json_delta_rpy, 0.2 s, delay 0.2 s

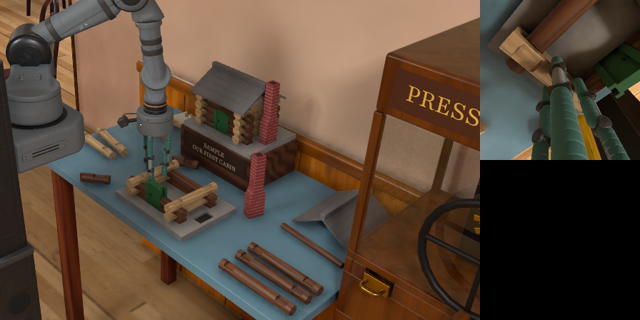R 390 -45 65, -1 0 -100, -1 -100 0, 39. Base. Camera -585 -1221 997, 65 57 -50, 69 -73 7

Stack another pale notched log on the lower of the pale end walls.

{"arm": {"position": {"x": 0.0, "y": 0.0, "z": -0.3}, "grip": 0.42}}
